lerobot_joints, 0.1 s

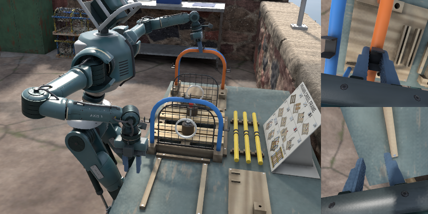R joints 91 108 -103 125 82 -80 -71, 264 -462 121, 2 0 -100, 100 -4 2, 34. L joints 131 83 -120 76 94 -86 -9, 439 594 273, 26 -1 -97, -3 -100 0, 19. Torso joints 401. Base. Camera 512 -1406 826, -14 89 -43, 99 17 2
{"right_j1.pos": 91.4, "right_j2.pos": 108.2, "right_j3.pos": -103.3, "right_j4.pos": 124.5, "right_j5.pos": 82.4, "right_j6.pos": -79.6, "right_j7.pos": -70.6, "right_grip.pos": 31, "left_j1.pos": 131.2, "left_j2.pos": 83.4, "left_j3.pos": -120.4, "left_j4.pos": 76.5, "left_j5.pos": 94.2, "left_j6.pos": -86.5, "left_j7.pos": -9.2, "left_grip.pos": 17, "t1.pos": 400.7, "forward.pos": 0.0, "left.pos": 0.0, "turn_left.pos": 0.0}

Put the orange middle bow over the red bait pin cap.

{"right_j1.pos": 91.4, "right_j2.pos": 108.2, "right_j3.pos": -103.4, "right_j4.pos": 124.5, "right_j5.pos": 82.4, "right_j6.pos": -79.5, "right_j7.pos": -70.7, "right_grip.pos": 31, "left_j1.pos": 132.8, "left_j2.pos": 81.7, "left_j3.pos": -117.9, "left_j4.pos": 74.8, "left_j5.pos": 94.1, "left_j6.pos": -90.7, "left_j7.pos": -9.3, "left_grip.pos": 0, "t1.pos": 400.8, "forward.pos": -0.1, "left.pos": -0.3, "turn_left.pos": 0.0}
